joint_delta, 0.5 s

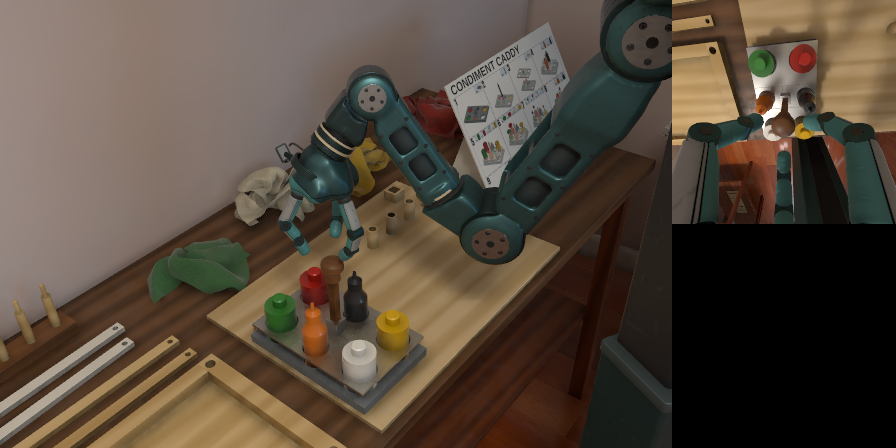R joints -51 20 124 22 -107 165, 287 332 228, -5 2 -100, -15 -99 -2, 54, tips 0 -36 152, 30 17 152, -30 17 152. Torso joints 738. Base. Camera -532 614 887, 76 -28 -59, -37 -93 -5

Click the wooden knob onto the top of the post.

R560605386465508479526t500488500i512507500m489506500 B500500500
